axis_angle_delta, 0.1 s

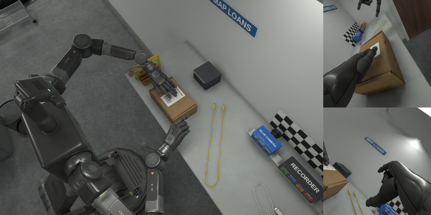R 489 -225 172, 83 15 -54, 49 27 83, 61, tips 15 -5 124, 15 98 126, 6 43 74, -10 40 66, -22 39 60. L 543 76 46, 5 -18 -98, -17 97 -18, 29, tips 56 -104 74, 27 -144 97, -3 -152 103, -18 -145 98, -40 -121 88. Base. Camera 232 -599 1185, 19 45 -87, 82 -56 -10

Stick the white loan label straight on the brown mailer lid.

right position: 0.1 0.0 -0.1; rotation: 0.81 0.59 0.05 0.1; gripper: 6.0; thumb: 0.0 0.1 0.0; index: 0.0 0.0 0.0; middle: 0.0 0.0 0.0; ring: 0.0 0.0 -0.1; little: 0.0 0.0 0.0
left position: -0.3 0.1 -1.2; rotation: 0.86 0.44 -0.26 2.7; gripper: 1.5; index: 0.0 0.0 0.0; middle: 0.7 0.4 0.5; ring: 0.0 -0.2 -0.3; little: 0.0 -0.3 -0.4
base: 0.0 0.0 0.0
